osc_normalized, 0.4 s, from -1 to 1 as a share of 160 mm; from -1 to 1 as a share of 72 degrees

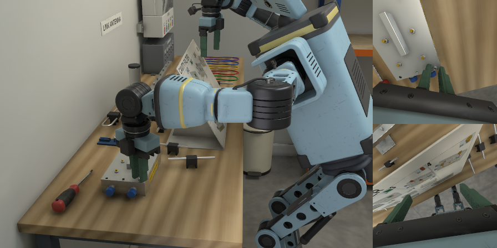R 379 52 1134, 0 0 -100, 0 -100 0, 110. L 332 634 941, 0 0 -100, -97 25 0, 17. Base. Camera -149 1353 1468, 40 -82 -41, -90 -43 -1

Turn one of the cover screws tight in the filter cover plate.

[0.000, 0.000, 0.000, 0.000, 0.000, 0.000, -1.00, 0.002, -0.003, -0.009, 0.000, 0.000, 0.712, 0.68, 0.000, 0.000, 0.000]
